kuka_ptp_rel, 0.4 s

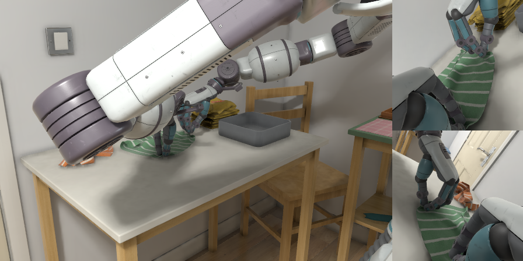R joints 67 54 -74 92 100 -32 -44, 693 -193 49, 10 19 -98, 47 85 21, 0, tips 19 53 150, 28 63 154, 6 62 153. L joints 65 35 -79 103 26 -51 45, 659 -23 18, 8 -5 -100, -84 54 -9, 0, tips 22 -54 149, 30 -69 153, 6 -70 153. Torso joints 526. Camera -117 753 439, 61 -73 -30, -77 -64 0

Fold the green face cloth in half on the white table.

R: PTP_REL {A1 0.01, A2 0.04, A3 -0.01, A4 0.07, A5 -0.05, A6 0.03, A7 0.06}
R: GRIP(0.3)
R: SET_thumb({thumb_x -3.4, thumb_y -18.3, thumb_z 7.8})
R: SET_index({index_x 0.6, index_y 12.2, index_z 6.1})
R: SET_middle({middle_x -0.3, middle_y 5.5, middle_z 2.9})
L: PTP_REL {A1 -0.87, A2 0.66, A3 0.43, A4 0.94, A5 -1.51, A6 0.80, A7 0.77}
L: SET_thumb({thumb_x 2.4, thumb_y -16.2, thumb_z -7.4})
L: SET_index({index_x -0.7, index_y 11.0, index_z -5.3})
L: SET_middle({middle_x 0.0, middle_y 7.0, middle_z -2.2})
